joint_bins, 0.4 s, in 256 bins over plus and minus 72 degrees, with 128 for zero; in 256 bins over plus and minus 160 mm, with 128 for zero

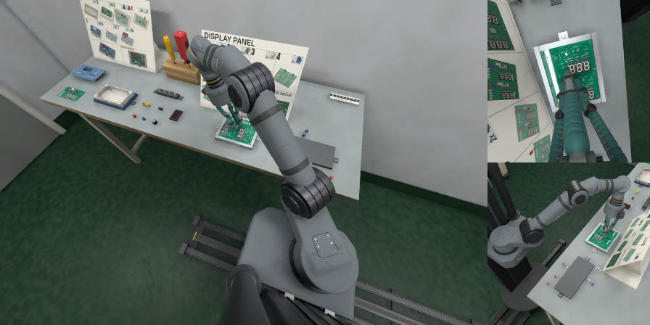R joints -33 -22 51 55 -47 110 81, 461 380 45, 0 -34 -94, -86 -47 17, 18. Torso joints 620. Base. Camera 1 190 635, 44 16 -88, 33 -94 0

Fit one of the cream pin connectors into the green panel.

128 128 129 128 128 127 128 29 128 128 128 128
